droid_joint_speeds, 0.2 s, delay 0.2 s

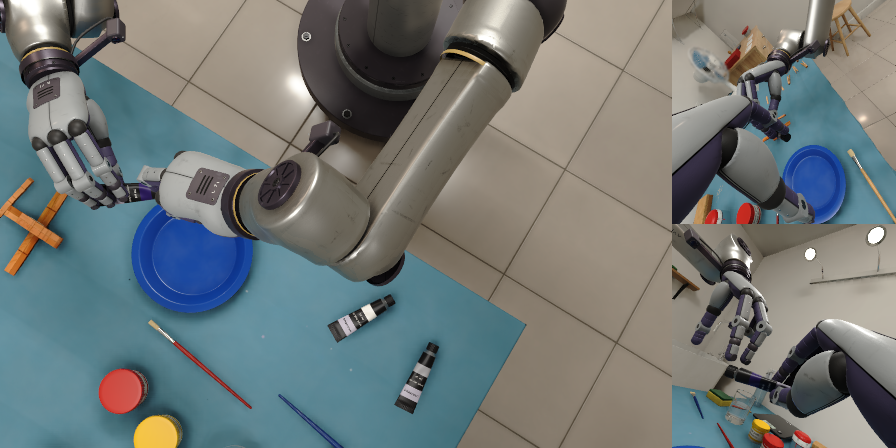R joints -3 68 70 -71 -60 37, 744 36 938, 36 79 -50, 35 38 86, 2, tips 16 38 137, 23 57 137, 6 57 137, -12 55 132. L joints 4 61 32 -161 -75 93, 684 142 952, 10 -2 -100, -25 97 -5, 97, tips 17 6 137, 27 -105 140, 6 -110 138, -11 -31 88. Camera 716 344 1683, -13 -10 -99, -61 79 0

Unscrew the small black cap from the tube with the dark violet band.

[0.05, -0.18, 0.47, 0.10, -0.13, -0.29, 1.00, 0.000, 0.000, 0.000, 0.000, 0.000, 0.000, 0.000, 0.000, 0.000, 0.000, 0.000, 0.000, -0.03, -0.39, 0.97, 0.10, 0.52, -0.55, 0.09, 0.000, 0.000, 0.000, 0.000, 0.000, 0.000, 0.000, 0.000, 0.000, 0.000, 0.000, 0.000]
